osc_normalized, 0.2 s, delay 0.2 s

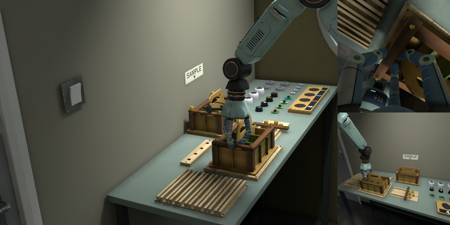R 443 30 106, 2 18 -98, -10 -98 -18, 21, tips 0 -22 147, 13 10 145, -13 10 145. Base. Camera 14 1422 772, 40 -85 -35, -91 -40 -8

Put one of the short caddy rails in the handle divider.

[0.000, -0.001, 0.009, 0.000, 0.000, 0.000, 0.70, 0.000, -0.034, 0.011, 0.016, 0.022, 0.010, -0.017, 0.024, 0.012, 0.000, 0.000, 0.000]
